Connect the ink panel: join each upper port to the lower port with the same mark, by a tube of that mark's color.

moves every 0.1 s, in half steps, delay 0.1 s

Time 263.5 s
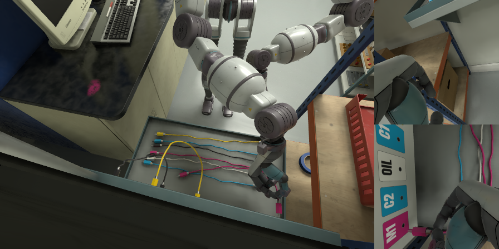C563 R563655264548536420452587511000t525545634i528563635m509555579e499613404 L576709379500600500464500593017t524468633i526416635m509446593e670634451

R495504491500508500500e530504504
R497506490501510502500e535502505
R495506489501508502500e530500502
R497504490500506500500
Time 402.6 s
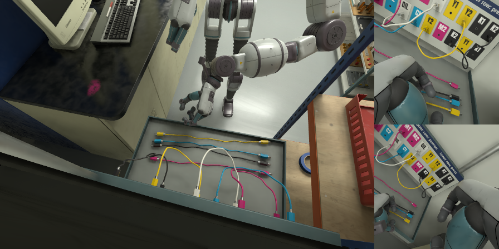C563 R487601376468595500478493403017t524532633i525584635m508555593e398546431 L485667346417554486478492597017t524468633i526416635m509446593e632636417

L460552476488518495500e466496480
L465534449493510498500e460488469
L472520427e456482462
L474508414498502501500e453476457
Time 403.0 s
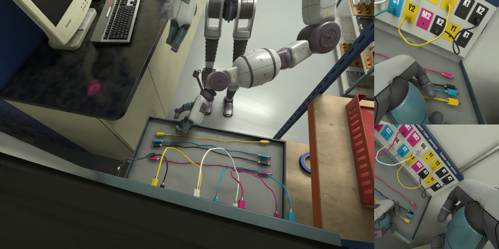C563 R487601376468595501478493403017t524532633i525584635m508555593e398546431 L477677340417556492490500599017t524468633i526416635m509446593e626635414

L476506413
L476506413
L476506411
L477506415e443468458
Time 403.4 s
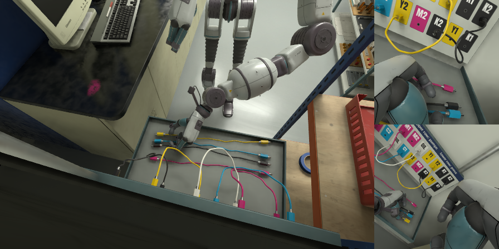C563 R487601376468595501478493403017t524532633i525584635m508555593e398546431 L472679322417555492491500600017t524468633i526416635m509446593e616630406

L478504419
L482504434
L488502456
L493500475
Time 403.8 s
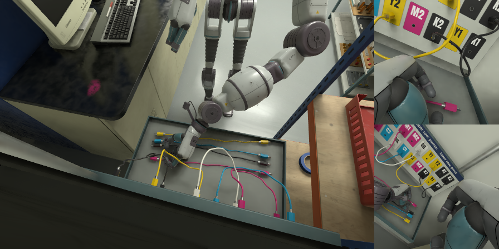C563 R487601376468595501478493403017t524532633i525584635m508555593e398546431 L467680307417555492491500600017t524468633i526416635m509446593e604624398

hold
L500500500
hold
hold
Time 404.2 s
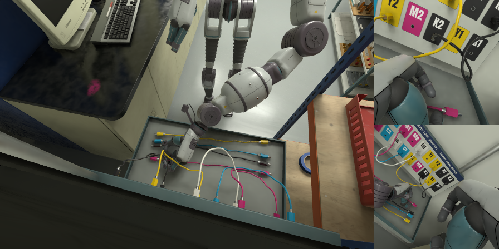C563 R487601376469595501478493403017t524532633i525584635m508555593e398546431 L467680305417556492490500600017t524468633i526416635m509446593e602623397

hold
L495502497500502494500t500497500i500503500
L492506494501506487500t500496500i500505500
L487508489500510479500t500496500i500505500
L486516487501512475500i501504500
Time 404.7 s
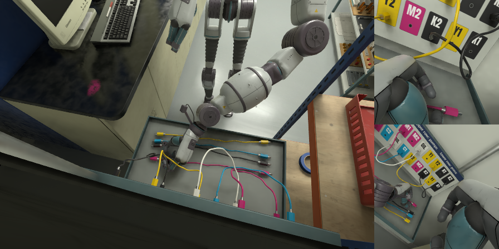C563 R487601376468595500478493403017t524532633i525584635m508555593e398546431 L466680305419559493492500600013t524466633i526418635m509446593e601620394

L487518489502510477500t500498500
L493522491502506485500t500498500
L497520497502504491500t500501500e482478486
L500514500t500498498i500505498m500500499e490490494
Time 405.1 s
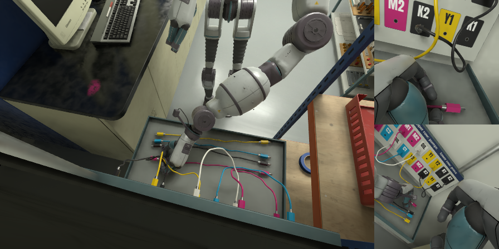C563 R487601376469595501478493403017t524532633i525584635m508555593e398546431 L464685303428570499499500600008t524462633i527422635m509446593e594610387

L502512499t500492497i501511496m500500496e496498499
Lt500487495i502514494e501504502
Lt498501502i499495502m500500502
hold
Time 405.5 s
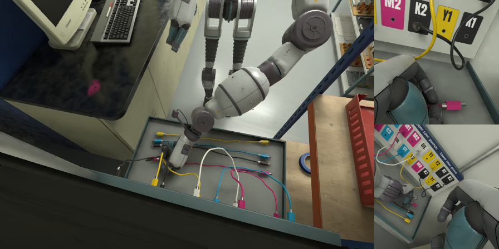C563 R487601377469595501478493403017t524532633i525584635m508555593e398546431 L464686303430571500500500600000t525455630i528433631m508445589e593608386

Lt499505504i499496504m500500504
Lt499500502i500503501
Lt499497502
Lt499496501i501505500
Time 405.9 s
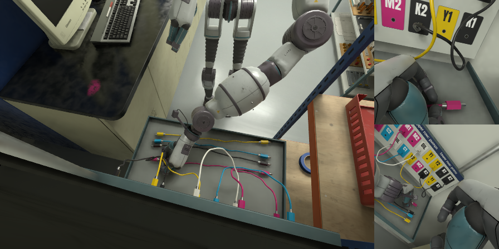C563 R487601377469595501478493403017t524532633i525584635m508555593e398546431 L464685303430571500500500600000t526456632i527427635m509446592e593608386

Li500505500
Lt498497500i500505500
Li501505500
Lt498497500
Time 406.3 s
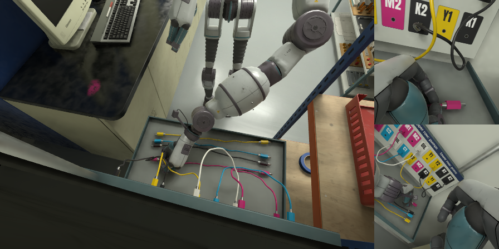C563 R487601377469595501478493403017t524532633i525584635m508555593e398546431 L464685303430571500500500600000t526453633i527432636m508446592e593608386

Li501505499
Lt498497499i500504498
Lt500487493i503514491m500500497
Lt502478486i505522484m500500496
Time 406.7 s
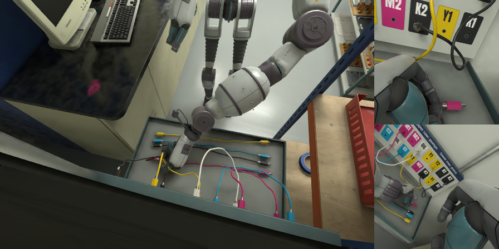C563 R487601377469595500478493403017t524532633i525584635m508555593e398546431 L464685303430571500500500600000t526453633i528434636m508446592e594608385

Lt503475484i506525481m500500496
Lm500500496
Lm500500496
Lm500500496
